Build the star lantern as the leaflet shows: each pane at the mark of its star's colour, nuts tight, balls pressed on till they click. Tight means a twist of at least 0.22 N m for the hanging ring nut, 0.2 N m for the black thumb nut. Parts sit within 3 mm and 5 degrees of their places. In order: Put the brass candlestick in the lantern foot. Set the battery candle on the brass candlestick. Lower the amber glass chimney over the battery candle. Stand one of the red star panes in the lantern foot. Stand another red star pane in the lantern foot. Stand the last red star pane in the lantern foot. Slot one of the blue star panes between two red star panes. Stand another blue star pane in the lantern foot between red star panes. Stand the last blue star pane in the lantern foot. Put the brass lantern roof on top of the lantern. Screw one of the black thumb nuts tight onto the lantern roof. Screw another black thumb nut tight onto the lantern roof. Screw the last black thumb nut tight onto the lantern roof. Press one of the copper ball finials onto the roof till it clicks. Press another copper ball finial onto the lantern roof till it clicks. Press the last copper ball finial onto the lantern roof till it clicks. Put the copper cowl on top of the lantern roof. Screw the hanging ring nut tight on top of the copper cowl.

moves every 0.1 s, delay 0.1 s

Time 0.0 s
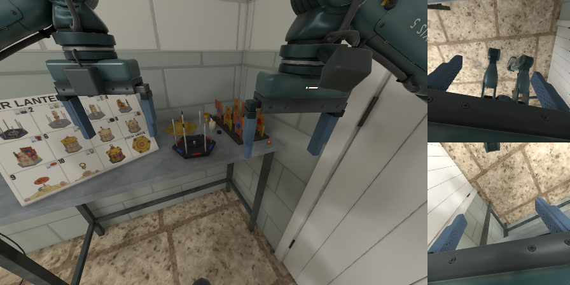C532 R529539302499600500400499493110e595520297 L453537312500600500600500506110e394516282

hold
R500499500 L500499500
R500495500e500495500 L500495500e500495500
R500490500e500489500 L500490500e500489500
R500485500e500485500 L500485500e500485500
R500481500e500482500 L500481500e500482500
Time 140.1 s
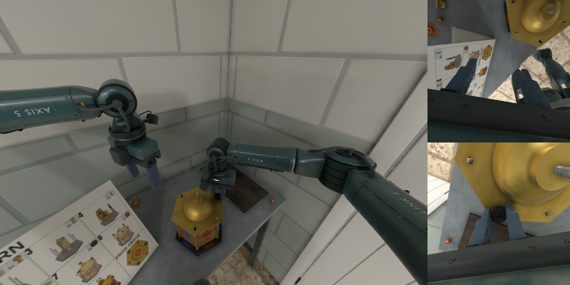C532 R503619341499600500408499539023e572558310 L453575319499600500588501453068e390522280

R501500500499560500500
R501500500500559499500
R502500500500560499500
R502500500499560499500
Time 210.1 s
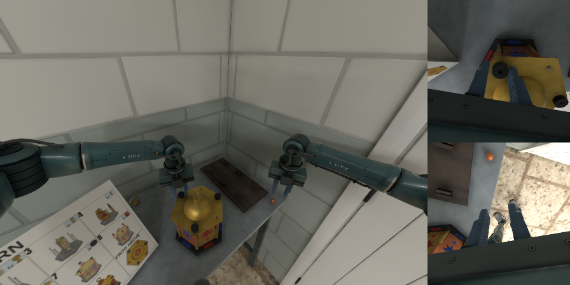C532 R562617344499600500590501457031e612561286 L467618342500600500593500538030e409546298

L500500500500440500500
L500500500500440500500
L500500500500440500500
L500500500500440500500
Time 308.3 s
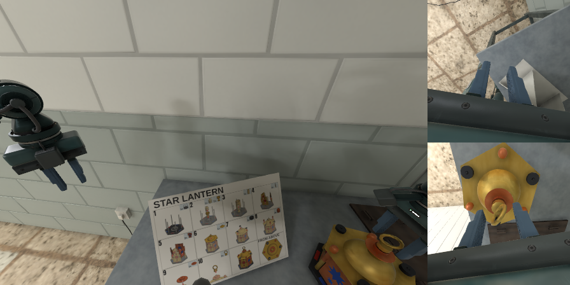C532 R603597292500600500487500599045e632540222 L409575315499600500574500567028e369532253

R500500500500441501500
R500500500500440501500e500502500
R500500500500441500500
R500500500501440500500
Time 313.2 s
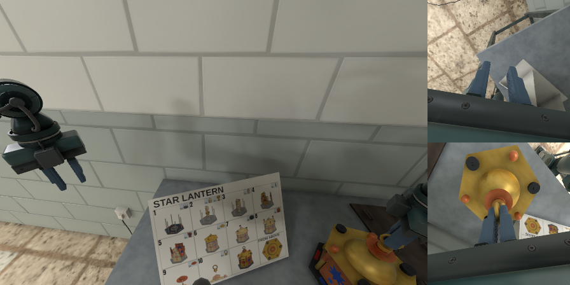C532 R603597292499600500427499432006e632539222 L409575315500600500574500567028e369532253

R501500500500477499500
R500500500500453500500
R499500501500443501500
R500500500500440500500e500503502
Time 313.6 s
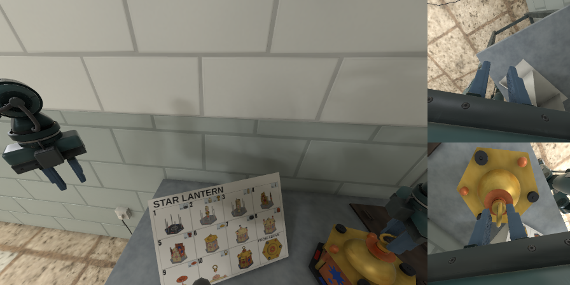C532 R603597292499600500461500408030e632538222 L409575315499600500574500567028e369532253

R500500500500440500500
R500500500500440500500
R500500500500440500500
R500500500501441501500e500503498
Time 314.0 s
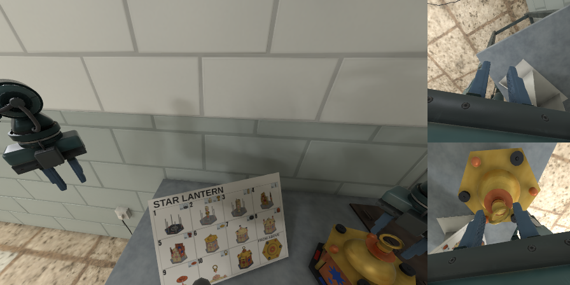C532 R603597292500600500547500412045e632539223 L409575315499600500574500567028e369532253

R500500500500441501500
R500500500500441500500
R500500500500440500500
R500500500501440501500
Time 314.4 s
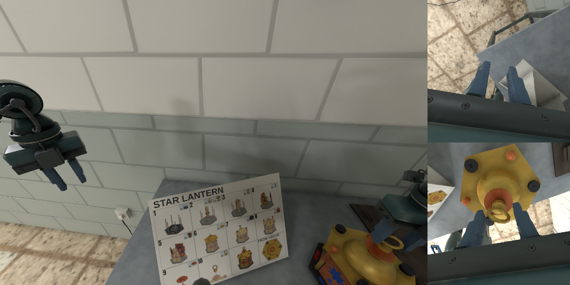C532 R603597292500600500598500482045e632539223 L409575315499600500574500567028e369532253

R500500500501441501500e500503498
R500500500500441500500
R500500500500441500500
R500500500500441500500
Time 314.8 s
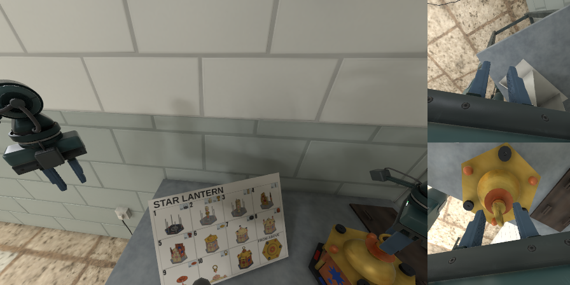C532 R603597292500600500576500565045e632540223 L409575315499600500574500567028e369532253

R500500500500440501500
R500500500500440501500e501503498
R500500500501441500500
R500500500501441500500
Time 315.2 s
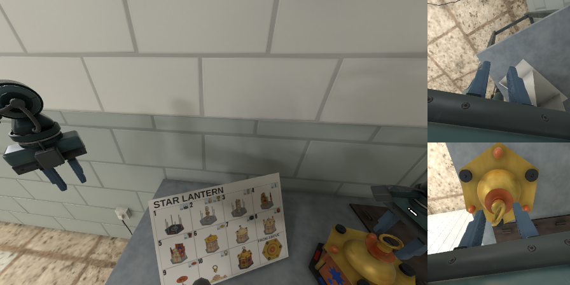C532 R603597292499600500497500600045e632540223 L409575315500600500574500567028e369532253

R500500500500440500500
R500500500500440500500e500502501
R500500500500441500500
R500500500500441500500
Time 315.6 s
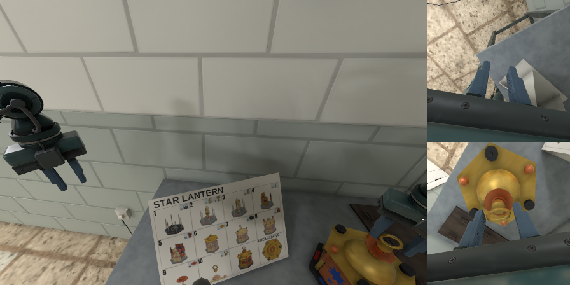C532 R603597292500600500420499561045e632540222 L409575315499600500574501567028e369532253

R500500500500440501500
R500500500500445501500e500501500
R500500500500465500500
hold
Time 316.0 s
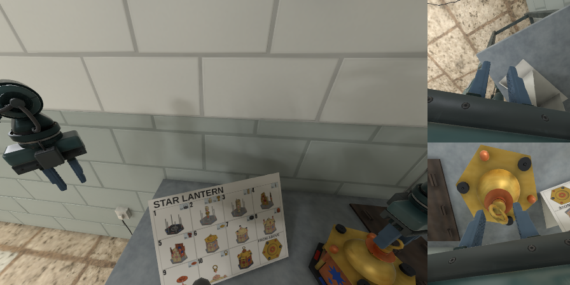C532 R603597292499600500401499483045e632540222 L409575315500600500574500567028e369532253

hold
R500500500500500500500
hold
hold
R500500500500500500460
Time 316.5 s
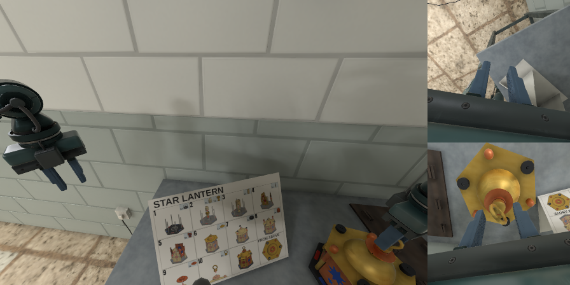C532 R603597292499600500402499478045e632540223 L409575315499600500574500567028e369532253

R500500500500500500460
R500500500500500500460
hold
hold
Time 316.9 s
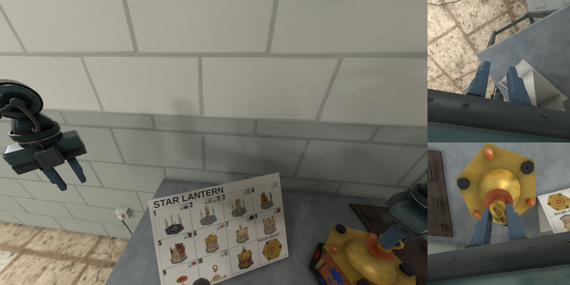C532 R603597292499600500402499478019e632540223 L409575315499600500574500567028e369532253

hold
hold
hold
R500500500500504500500
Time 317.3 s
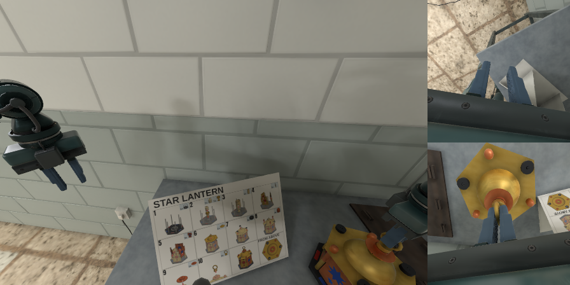C532 R603597292499600500402499478006e632540223 L409575315499600500574500567028e369532253

R500500500500523500500
R500500500500544500500
R501500500500554499500e500502501
R500500500500555499500
